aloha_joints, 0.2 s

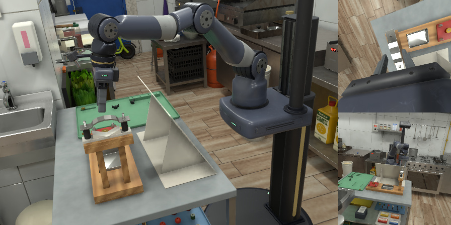R joints -22 56 24 -4 89 22, 683 234 1182, 21 0 -98, -1 -100 0, 42. Torso joints 585. Base. Camera 707 1128 1556, -22 -87 -43, -95 29 -8
[-0.385, 0.973, 0.415, -0.077, 1.554, 0.384, 0.38, 0.585, 0.000, 0.000, 0.000]

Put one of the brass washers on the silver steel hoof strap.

[-0.384, 0.980, 0.369, -0.077, 1.593, 0.381, 0.38, 0.585, 0.000, 0.000, 0.000]
